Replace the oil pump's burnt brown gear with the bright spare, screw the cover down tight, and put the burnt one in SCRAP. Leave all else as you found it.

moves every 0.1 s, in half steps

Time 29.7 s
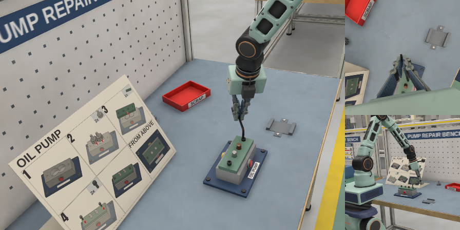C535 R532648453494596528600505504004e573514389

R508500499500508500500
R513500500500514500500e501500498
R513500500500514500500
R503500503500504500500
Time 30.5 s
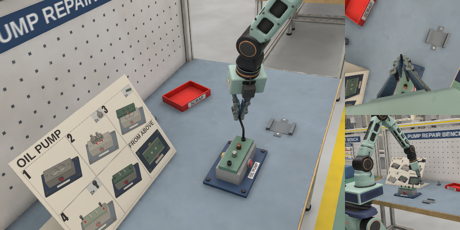C535 R532648453493596527600506504004e574514390

R505504497500508500500
R507504498500508500500
hold
hold
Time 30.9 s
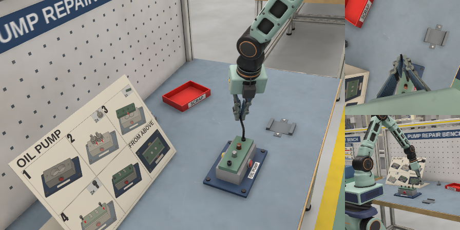C535 R533648453494596527600506500004e573514390

hold
R501500498
hold
R498496499
R498492499
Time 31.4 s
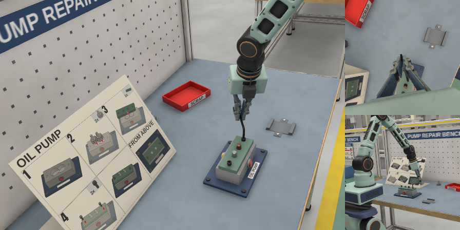C535 R533648453494596528600506500004e573514389

R499492502
hold
R500498500
hold
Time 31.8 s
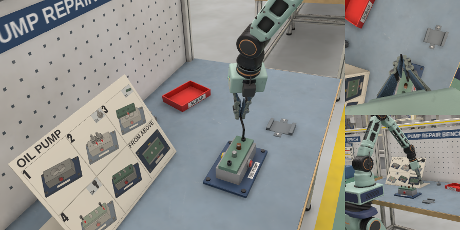C535 R533647453494596528600506500004e574514389

hold
hold
hold
R500502500501502496500
R499502502503502490500
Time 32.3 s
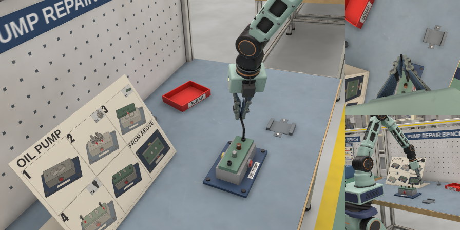C535 R533647453497596528600504500004e573514389

R499502502
R499502502
R502504501
R500504500
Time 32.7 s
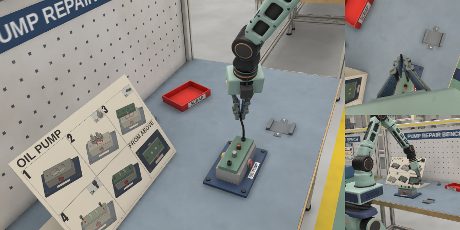C535 R533648453499596529600501500004e570515388

R500504500
R500504500
R500504500
hold
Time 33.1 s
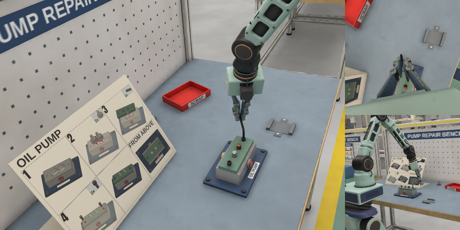C535 R533649453499596529600501500004e570515388

hold
hold
R500502500
hold
R500502500
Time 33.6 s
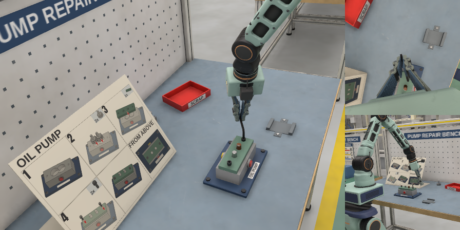C535 R533649453499596529600501500004e570516388

R500504500500500500524
hold
hold
hold
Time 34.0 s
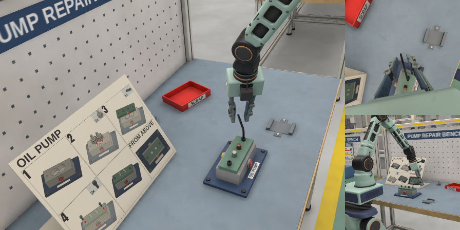C535 R533649453499596529600501500030e570516388

hold
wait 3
R495500493490500499536
R489500485480500499500
R482502477473500498500
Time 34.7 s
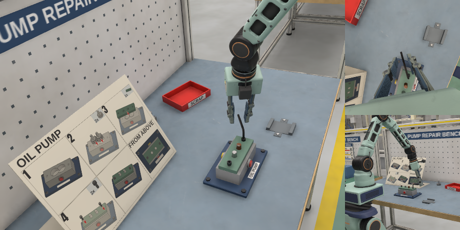C535 R532649452499597524600501500033e571516391

R480502470470500498500
R481502473472500500500
R481502479476500501500
R468502491486498501500
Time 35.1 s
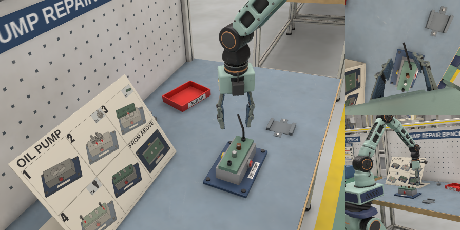C535 R528650446501600504600499499066e571519399

R451500496494496500500
R434500479500494500500
R424500454502494501500
R452502426500494500500
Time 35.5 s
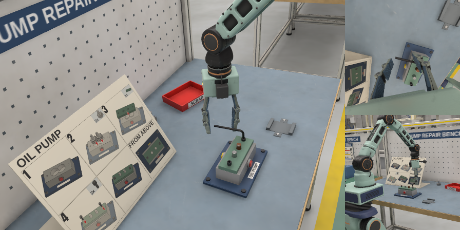C535 R515650441501600500600499503066e565522398

R487500413500494503500
R530498421500494503500
R561498439500494500500
R580500476500494500500
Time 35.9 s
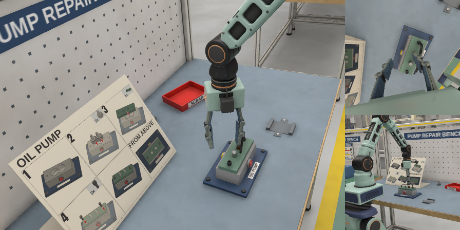C535 R520650425500600501600500508066e570516390

R583500513498492499500
R567500551498492499500
R539500575498494499500
R499502582498494499500
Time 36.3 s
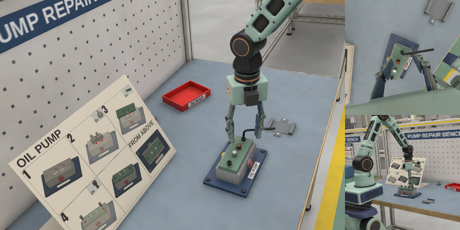C535 R533650433500600500599500513066e576514393

R461502574500494500500
R430500546501494498500
R416500510501492498500
R421500467502492501500
